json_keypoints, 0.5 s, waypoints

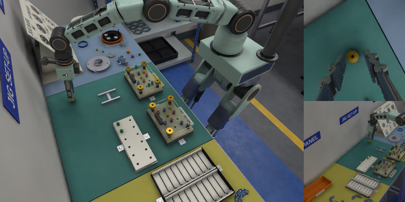R 729 -206 51, 15 -5 -99, -30 -95 0, 40. Base. Camera 724 527 756, -32 -56 -77, -87 49 0
{"arm": {"points": [710.7, -200.7, 169.4, 737.8, -177.3, 51.0, 719.5, -234.9, 50.8]}, "base": [0.0, 0.0, 0.000]}

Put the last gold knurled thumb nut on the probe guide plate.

{"arm": {"points": [713.0, -196.0, 144.0, 740.0, -172.6, 25.6, 721.7, -230.1, 25.4]}, "base": [0.2, -0.2, 0.000]}
